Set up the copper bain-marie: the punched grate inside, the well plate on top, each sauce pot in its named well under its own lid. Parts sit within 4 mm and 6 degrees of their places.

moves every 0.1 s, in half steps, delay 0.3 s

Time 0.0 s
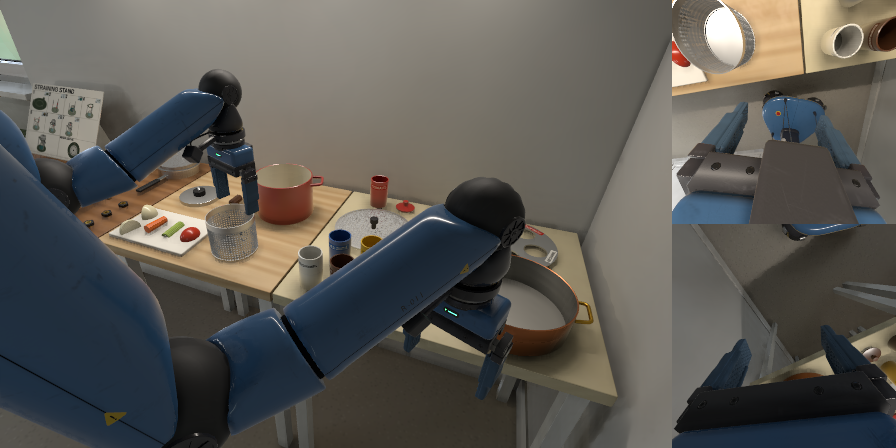C532 R537608331500600500426500567094e469570293 L448600427500600500574500432094e392567377

hold
B501499502
B504498507
R500500500 B509497514
B514495521
B518493527
B522491534
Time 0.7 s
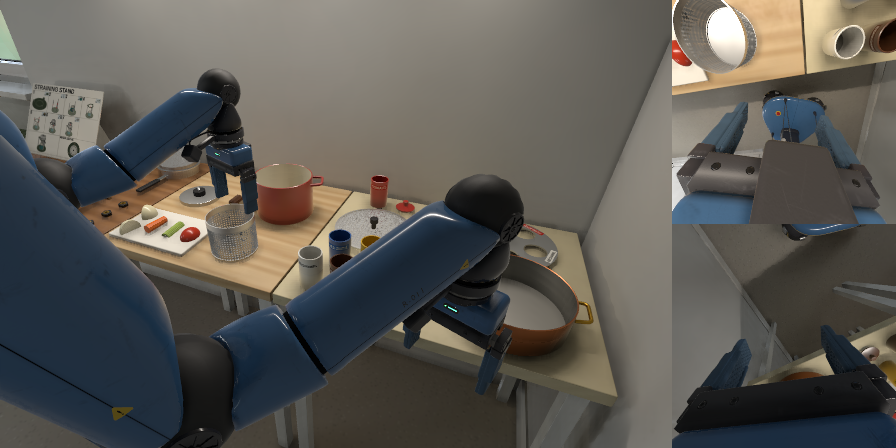C532 R538607334500600500425500566094e471570296 L447600429500600500575500434094e392567378

B525490540
B528489544
B531488548
B533488552
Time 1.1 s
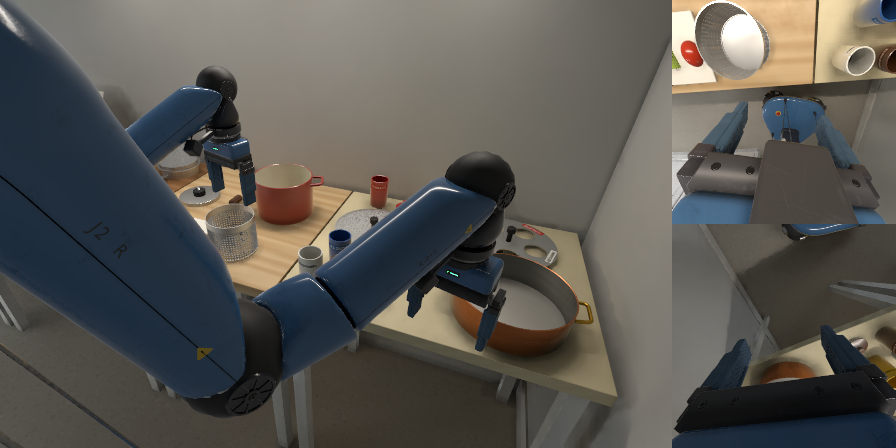C532 R543608354500600500418500558094e480570309 L443600439500600500581500442094e393567382

B534487554
B536487556
B537486557
B536487556
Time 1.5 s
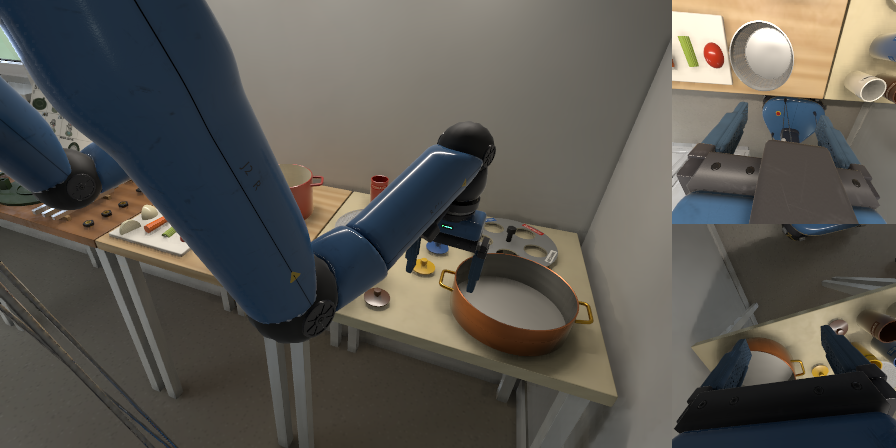C532 R546608380500600500411500546094e489570324 L436600451500600500589500453094e394567387

B535487556
B534487554
B533488551
B530489547
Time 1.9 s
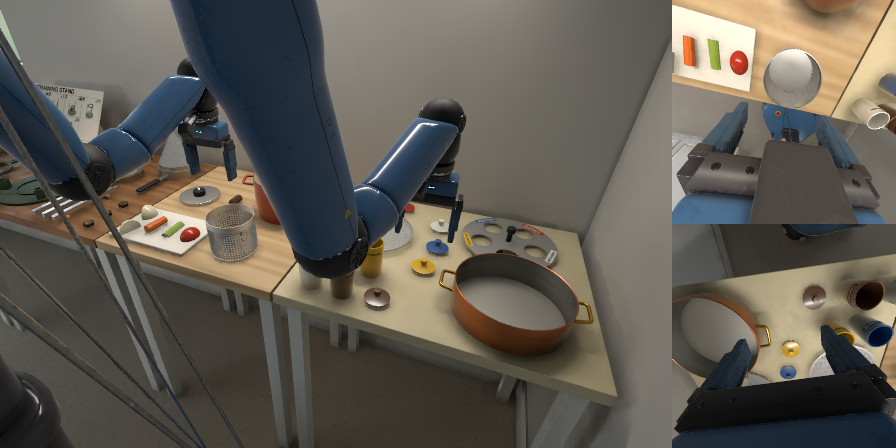C532 R545608414500600500405500530094e498570349 L424600465500600500595500469094e394567394

B527490543
B524490537
B520492532
B516493526
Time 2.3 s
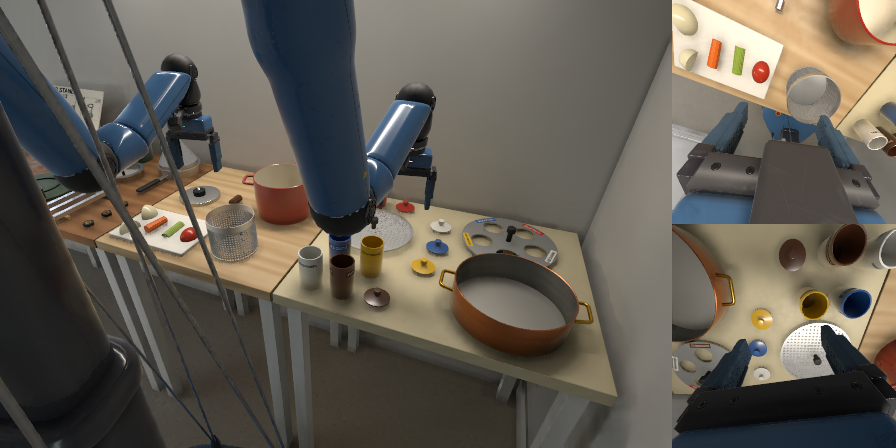C532 R539608444500600500401500515094e503569373 L412600475500600500599500484094e393567401

B512495519
B508497512
hold
hold
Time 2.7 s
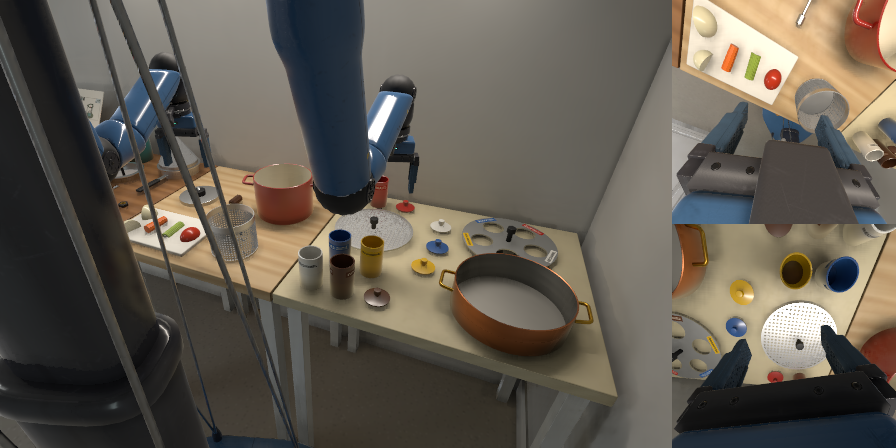C532 R534608461500600500400500506094e504570388 L404600481500600500600500493094e391567405

hold
hold
hold
hold
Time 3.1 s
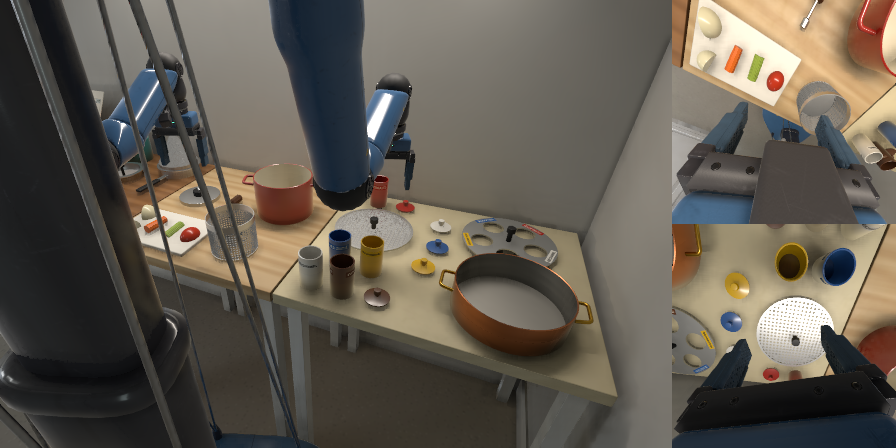C532 R532608463500600500400500505094e504570391 L402600481500600500600500495094e391567406

hold
hold
L499498498
hold
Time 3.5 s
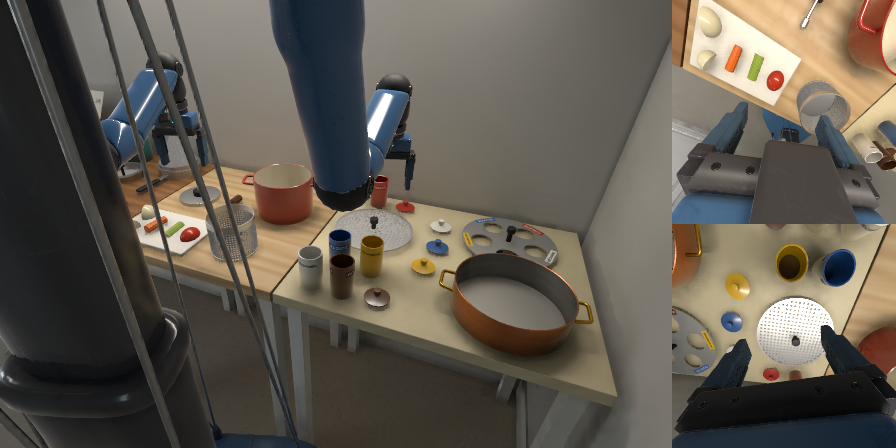C532 R532608463500600500400500505094e504570391 L402600481500600500600500495094e391567406

L499500498
R500502504499492494500 L495502487502500499500
R498504510496482488462 L490504471506500499500
R497508515492468479500 L483506450509500500500
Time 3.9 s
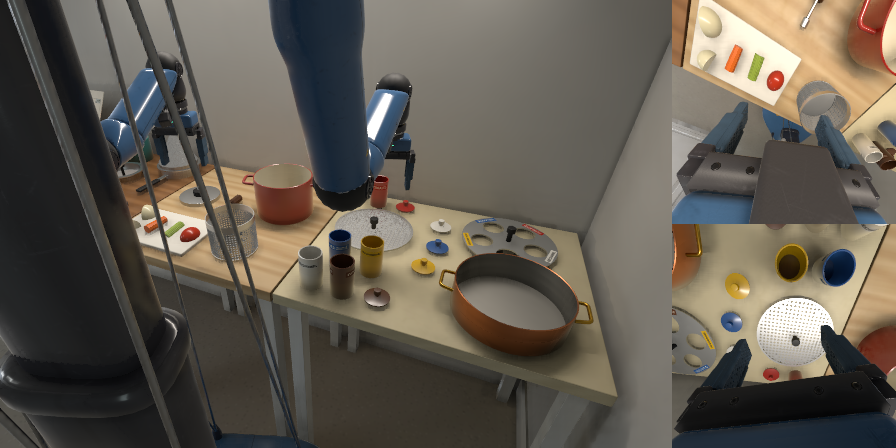C532 R532608463500600500400500505094e504570391 L402600481500600500600500495094e391567406

R496512522488454472500 L477510429511500499500
R492514529485444470500 L472512418508500498500
R490514532480440470500 L472512415506500499500
R489516535475438472500 L473512417504500500500
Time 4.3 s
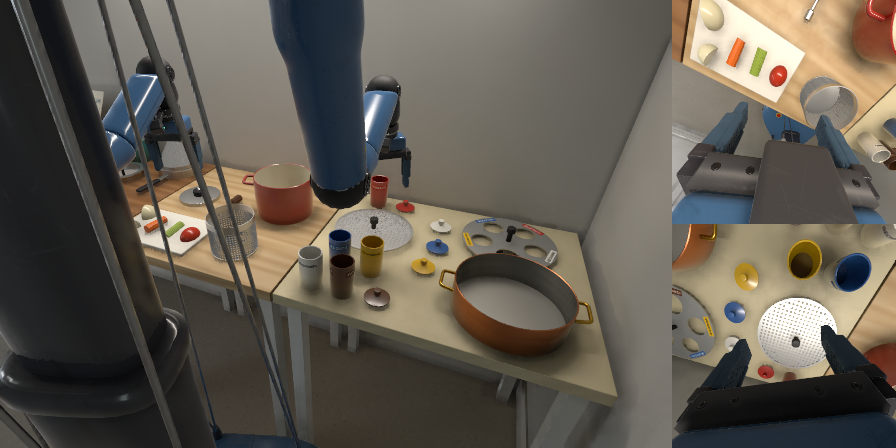C532 R532610467515599496403514481094e502569394 L399602471501600506600500495094e389571393

R490516539470436477500 L473512417
R489518539469436484500 L473512417
R486518539468436490500 L472512415
R485516537468438494500 L472512415496500500500
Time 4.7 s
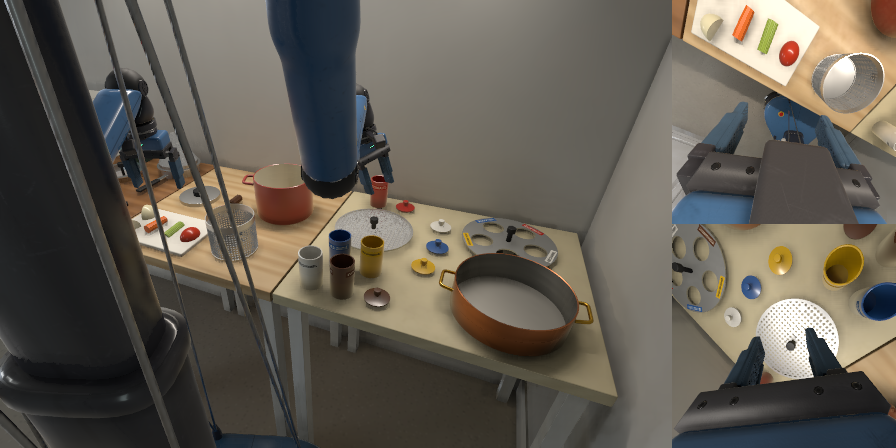C532 R530613473536593491423524441056e498567399 L394604454501599510600499495094e386574377

R484514535470444498500 L472512413494500501500
R489512526478458500500 L472512413494500501500
R493508517486472503500 L472512413492500502500
R497504508494486501500 L474512414492500502500
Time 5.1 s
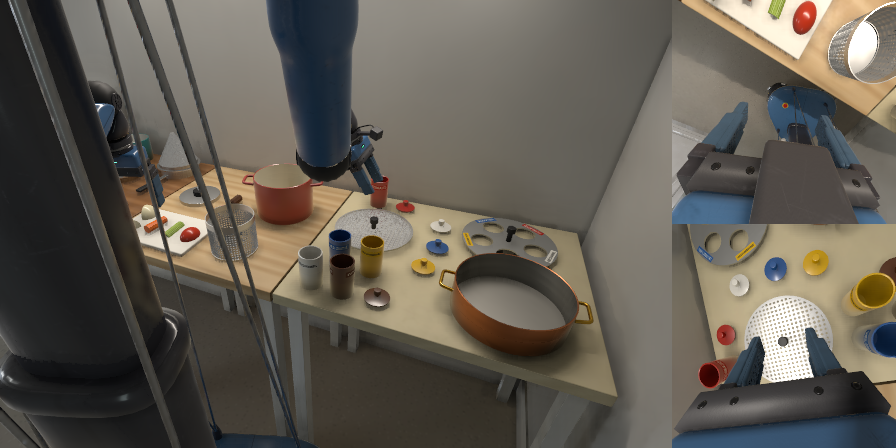C532 R527617482547587489461509408056e496564407 L388607436501600508600499495094e385573357

L476512418492500502500
R499500498 L480508434494500501500
L485506454495500503500
L493504477496500502500
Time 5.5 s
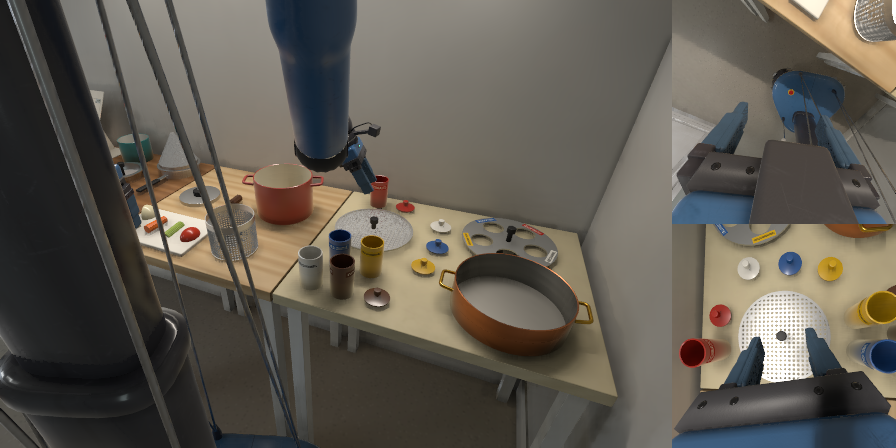C532 R525619485549586489479500402056e494561412 L381610415501600502600499495094e389567335

hold
L498500501
hold
hold
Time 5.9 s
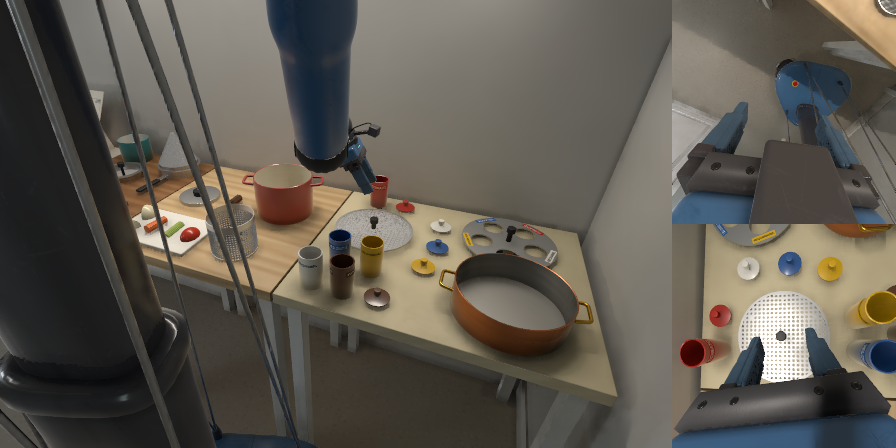C532 R525619485549586489479500402056e494561411 L380611408500600500600500495094e392565330

R508500503
R520500508
R525500510
R522500509
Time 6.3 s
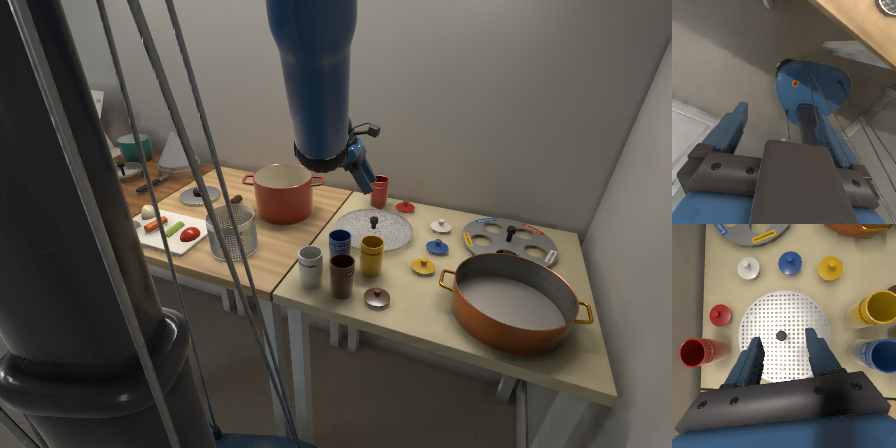C532 R525619485549586489479500402056e494561411 L379611408500600500600500495094e392565330

R513498507
hold
hold
hold
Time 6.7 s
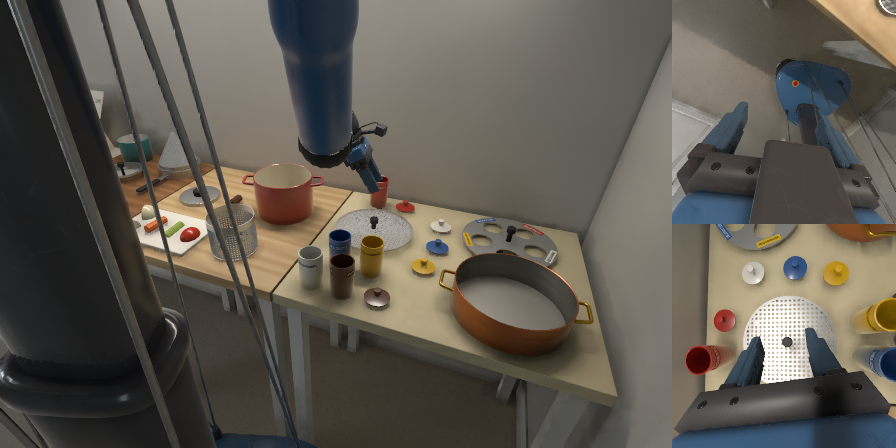C532 R530619487549586489478500402056e496560414 L379611408500600500600500495094e392565330

hold
R502502499
R502508499e501508502 L500508500e500508500
R500522500e501522502 L500522500e500522500
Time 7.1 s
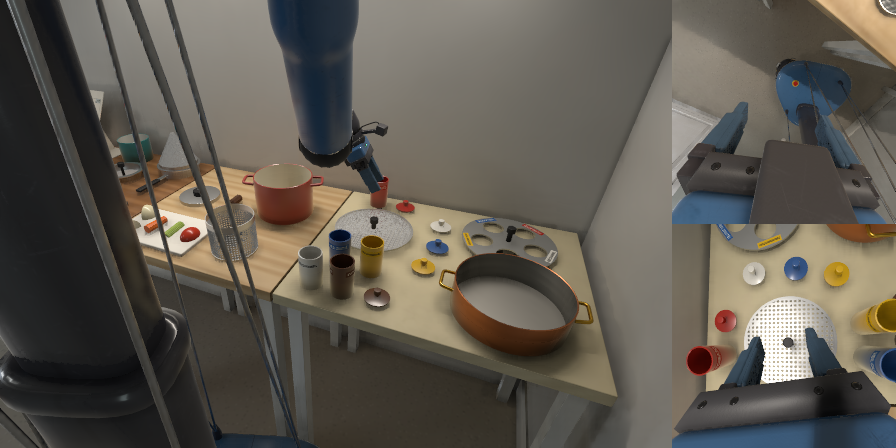C532 R530619487549586489479500402056e496560414 L379611408500600500600500495094e392565330

R500538500e501534502 L500538500e499534498
R500548500e501538502 L500548500e501538497
R500546500e501538502 L500546500e501538497
R500540500e501538502 L500540500e499538498
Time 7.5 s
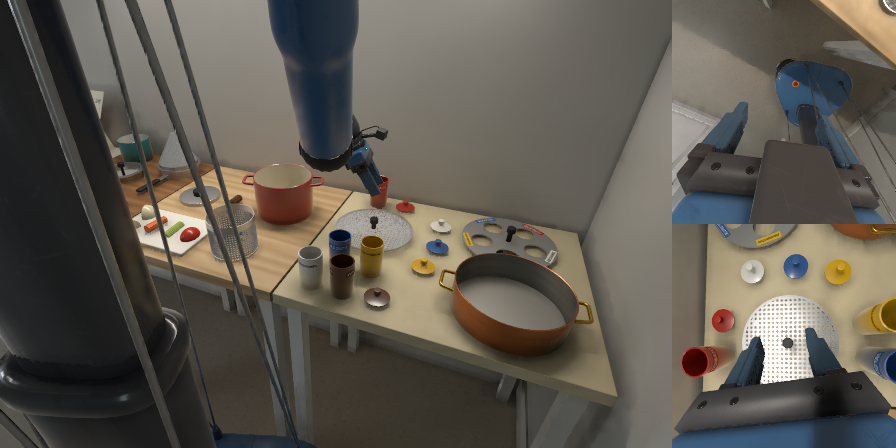C532 R530622487549586489478500402056e496562414 L379614408500600500600500495094e392567330

R500536500e500538500 L502536499e499538498
R500536500e500538500 L502536499e500538500
R500532500e500540500 L500532500e500540500
R500518500e500536500 L500520500e501536502
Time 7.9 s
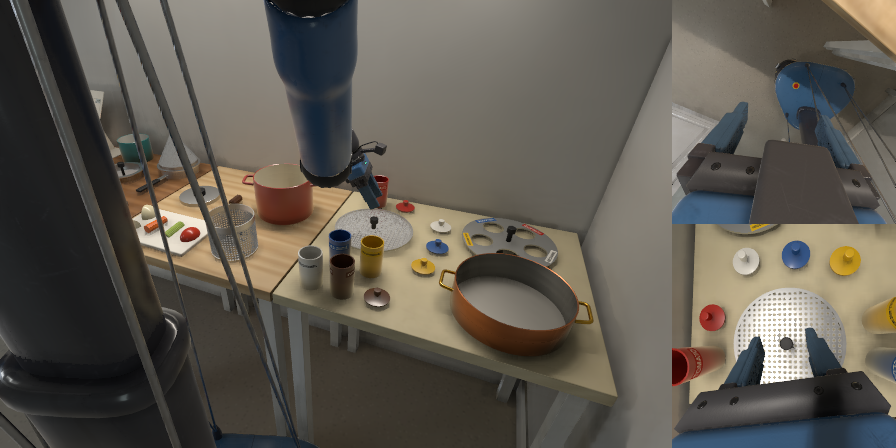C532 R531632487549586489478500402056e496570414 L379624408500600500600500495094e392575330

hold
L500498500
hold
R499502498
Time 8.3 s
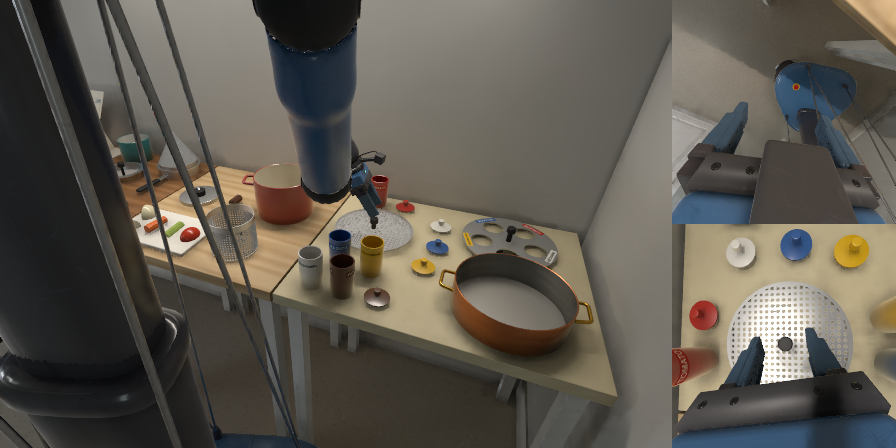C532 R531638487549586489479500402056e496579414 L380630408500600500600500495094e392584330

hold
R500508500
R501518502498500501500
R501530502
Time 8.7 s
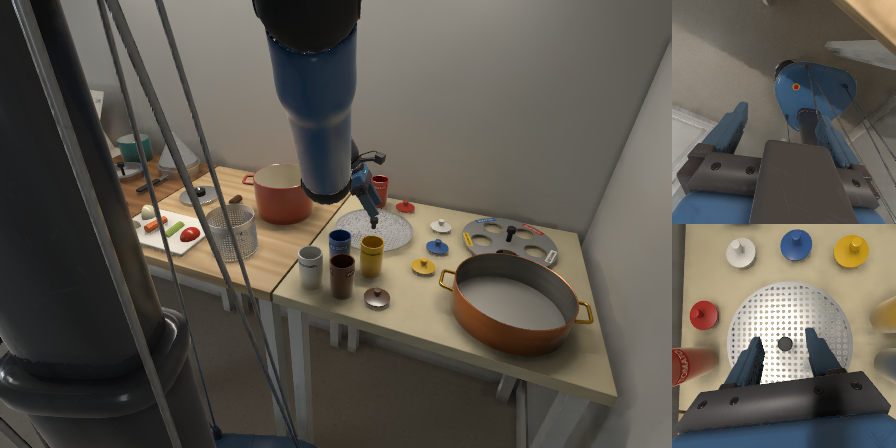C532 R530638487549586490479500402056e496579414 L379630408500600500600500495094e392584331

R501542502501500502500
R500542500501500502460
R500534500500500500460
R499522498502500499460
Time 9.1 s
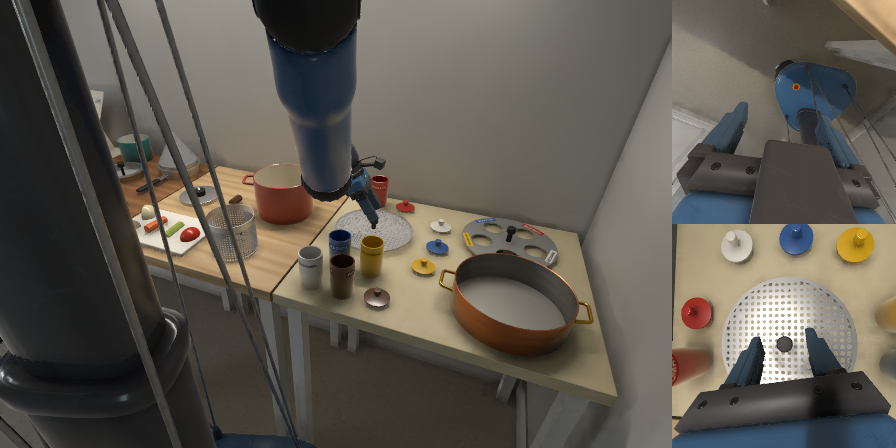C532 R531643487549587489478499402056e497578415 L379630408500600500600500495094e392584331

R499510498500500500460
R500502500500500500473 L499500498
hold
hold
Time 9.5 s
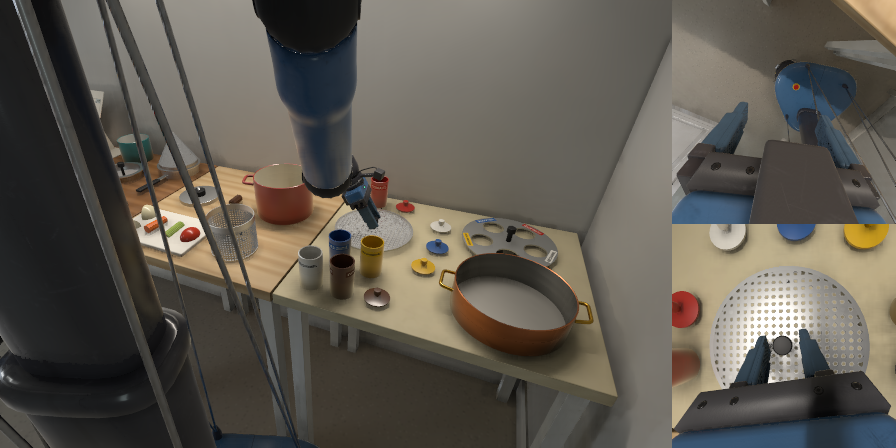C532 R531650487549587489478500402026e497577417 L379630408500600500600500495094e392584331

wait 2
R500486500
R504470500
R524452499
R547442496
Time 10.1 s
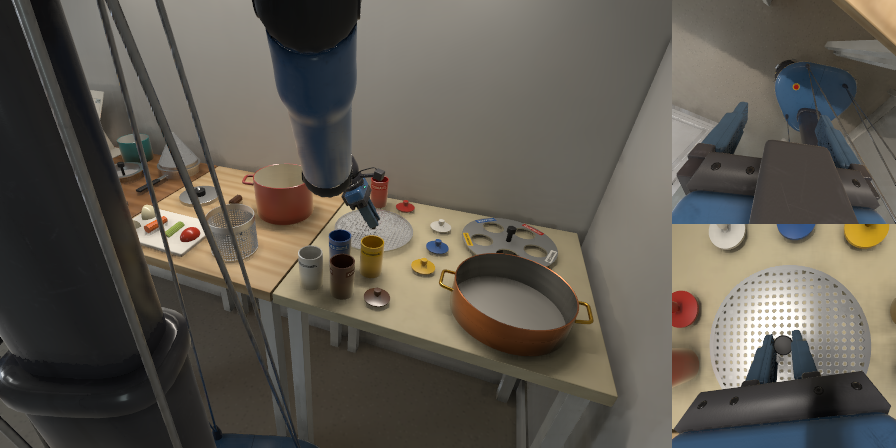C532 R531649487549587489478499402023e497577417 L379630408500600500600500495094e392584330

R569444490
R588452482
R595460471
R596466464 L500500500
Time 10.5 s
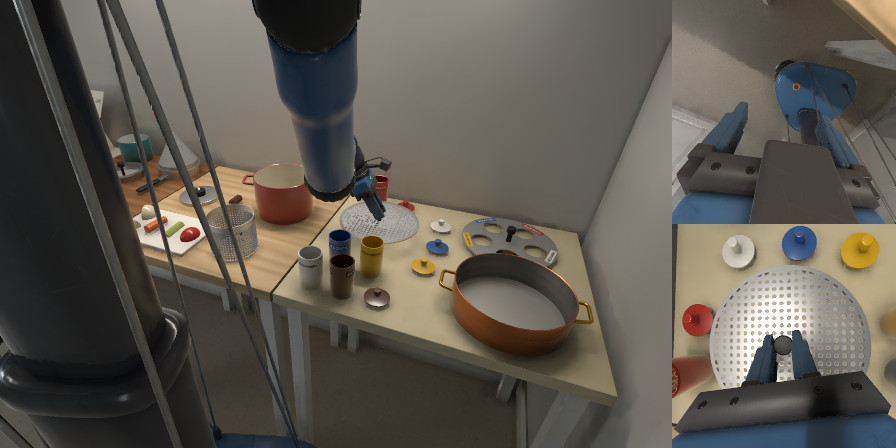C532 R536641487548587489479500402023e499578415 L379630408500600500600500495094e392584330

R593472457
R589472450
R584476441
R581478434
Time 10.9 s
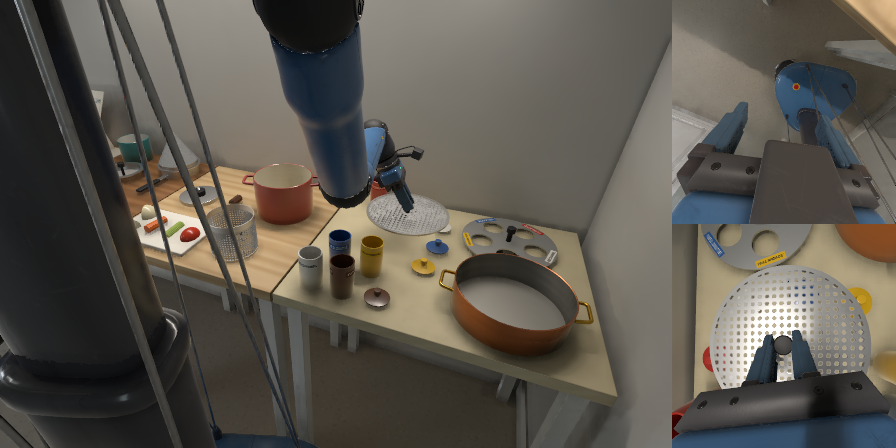C532 R556632481548587489478500402023e506580411 L380630408500600500600500495094e392584330

R575480428
R570482422
R564484418
R559486414
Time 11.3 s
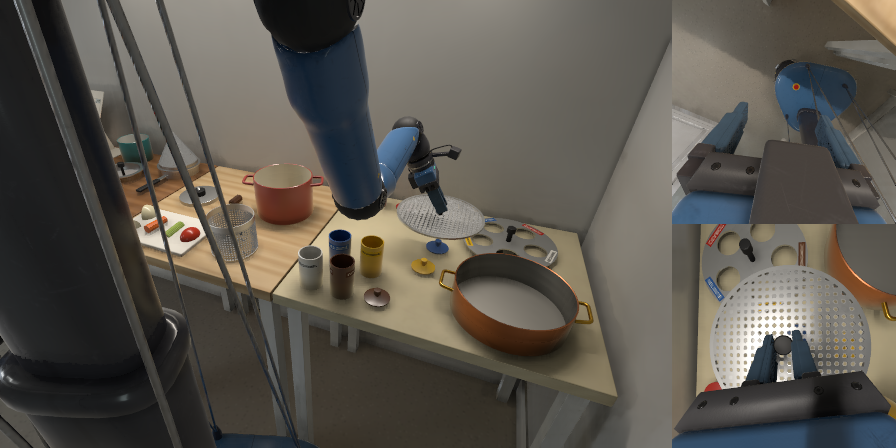C532 R575627469548587489479500402023e512582404 L379630408500600500600500495094e392584330

R552488408
R546488405
R539490401
R533494402
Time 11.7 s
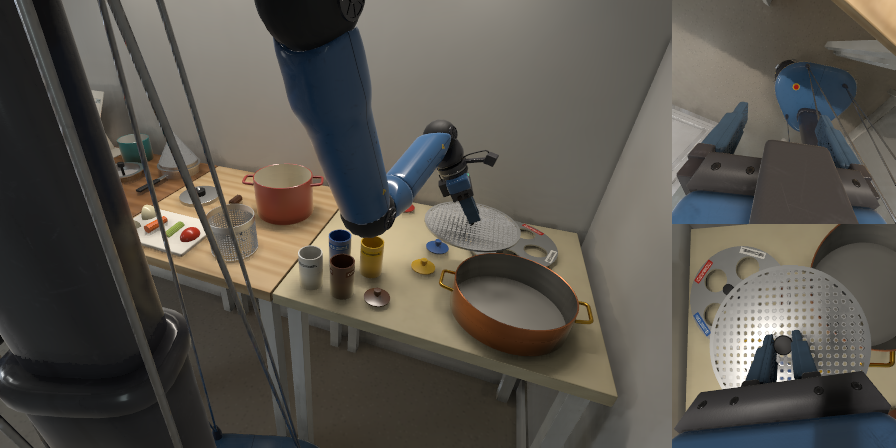C532 R592624449548587489479500402023e515587391 L379630408500600500600500495094e392584330

R525498409
R517500419
R508504442
R504506464
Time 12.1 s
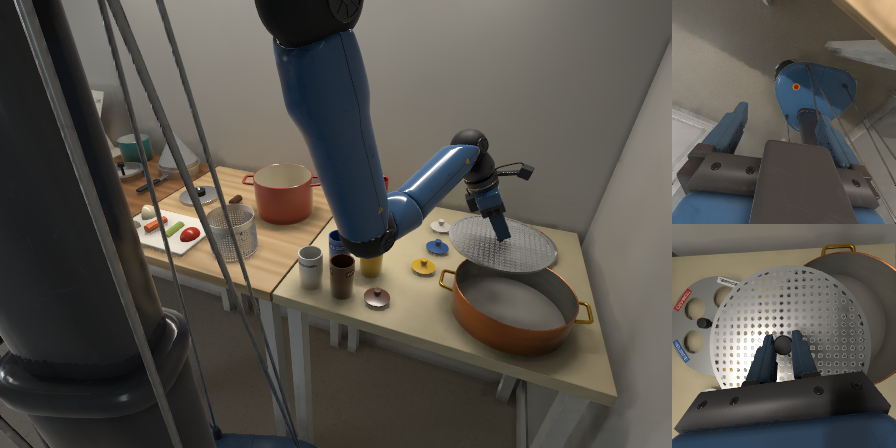C532 R600623430548587490479500402023e514589383 L379630408500600500600500495094e392584330

R501504484
R500500496
hold
hold
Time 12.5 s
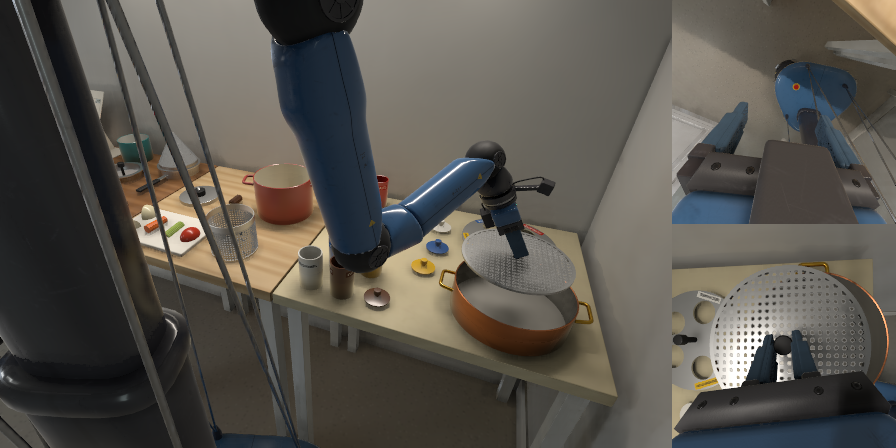C532 R602624416548587489479500402023e511591377 L379630408500600500600500495094e392584330

R496500488
R493504477
R488510463
R484514456
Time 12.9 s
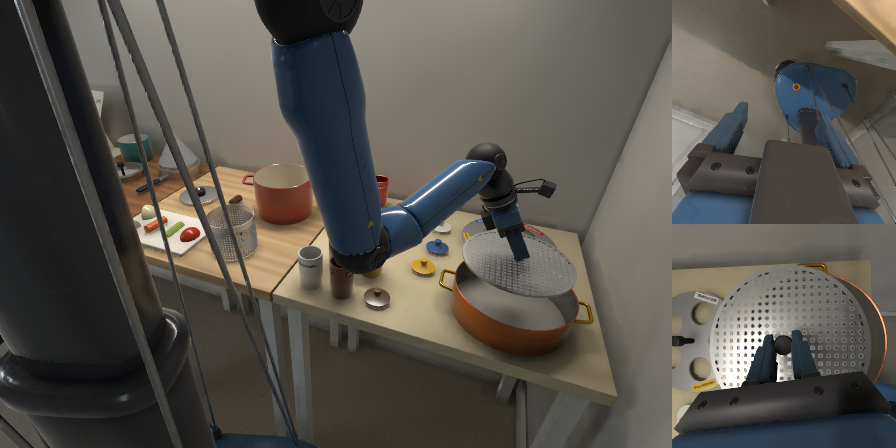C532 R603624416549587489478500402023e511591377 L379630408500600500600500495094e392584330

R486520460
R492524475
R495530489
R498536496
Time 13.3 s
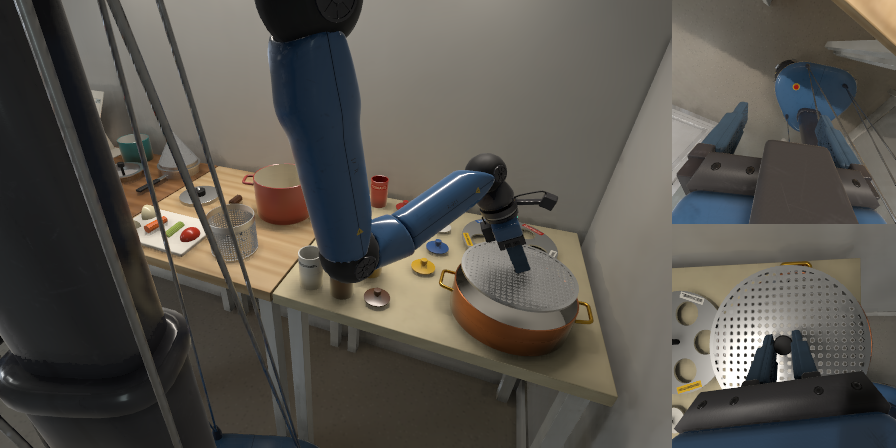C532 R600628407549587489478500402023e505592372 L379630408500600500600500495094e392584330

R497546499
R498552501
R498552501
R499546498
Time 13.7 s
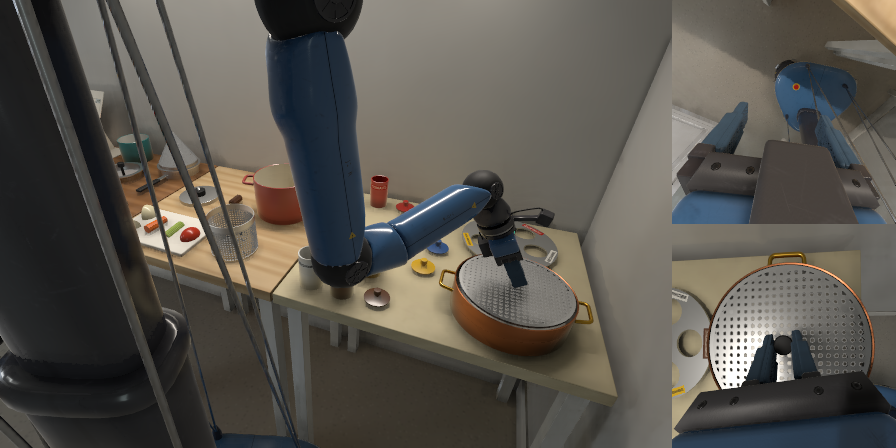C532 R599635405549587489478500402023e503593371 L379630408500600500600500495094e392584330

R499536498
R500524500500500500521
R498510501
hold
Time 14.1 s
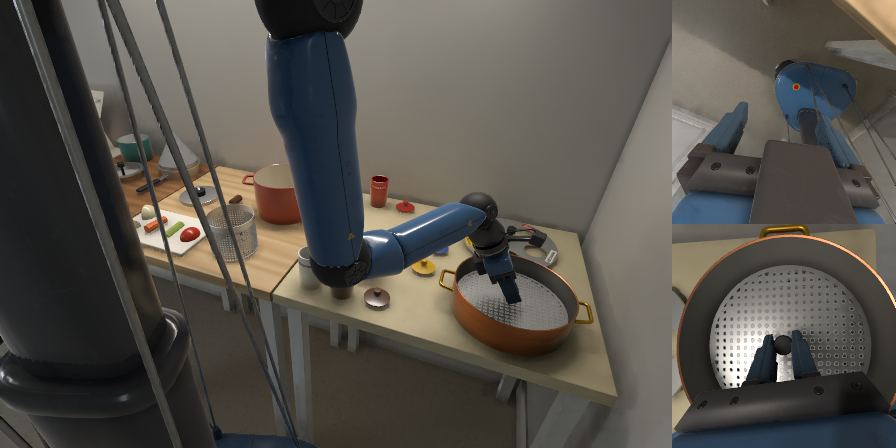C532 R599647405548587489478500402023e502593370 L379630408500600500600500495094e392584330

hold
hold
hold
hold
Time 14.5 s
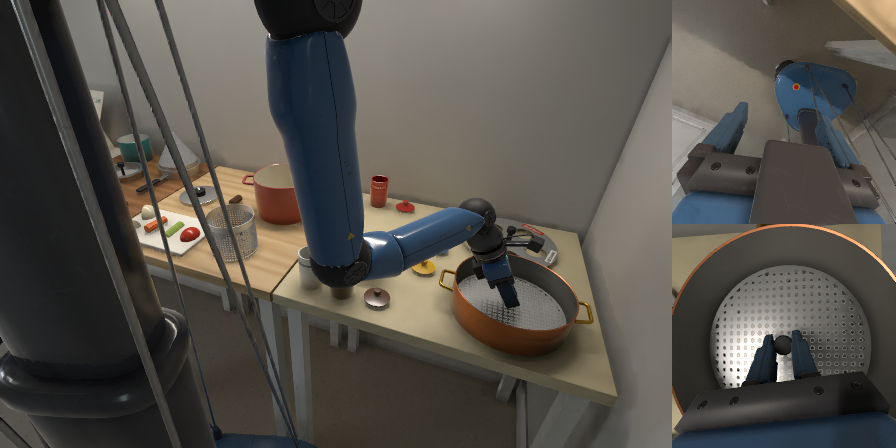C532 R599649405549587489478500402034e502593370 L379630408500600500600500495094e392584330

hold
R500484500
R501466502
R506448512499498498500
R512434528501496497500
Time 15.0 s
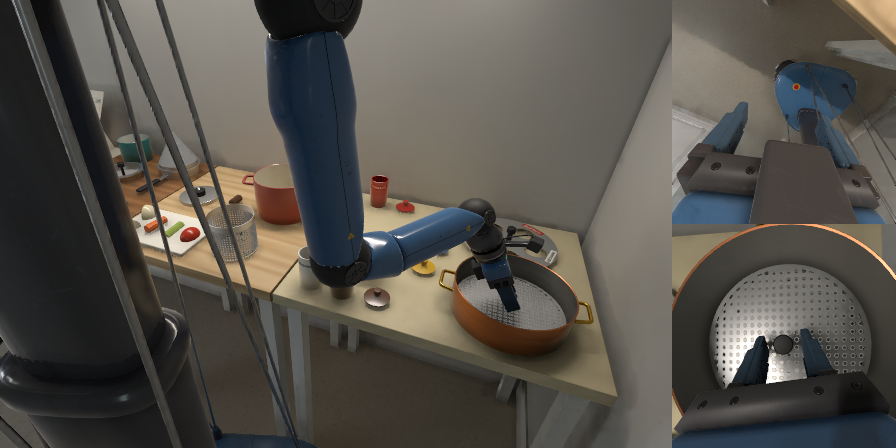C532 R599648405549587489478500402044e502593370 L379630408500600500600500495094e392584330

R522436552500492496500
R531448574498490496512
R537460589499488494500
R538468593499488494500
